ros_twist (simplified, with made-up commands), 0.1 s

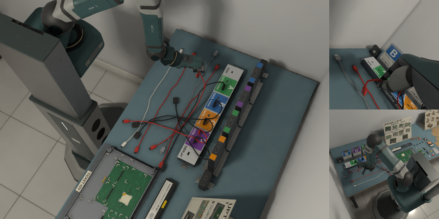R 279 -428 96, 16 -21 -97, 34 -91 25, 0, tips 14 42 125, 17 51 125, 7 45 63. Base. Camera -477 -795 1431, 36 27 -89, 48 -87 -7

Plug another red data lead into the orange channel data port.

twist: {linear: {x: 0.050, y: 0.058, z: -0.037}, angular: {x: 0.50, y: -0.38, z: -0.36}}
gripper: {position: 0.000}
thumb: {thumb_x: 0.000, thumb_y: 0.000, thumb_z: 0.000}
index: {index_x: 0.000, index_y: 0.000, index_z: 0.000}
middle: {middle_x: 0.000, middle_y: 0.000, middle_z: 0.000}
cmd_vel: {linear: {x: 0.000, y: 0.000}, angular: {z: 0.00}}
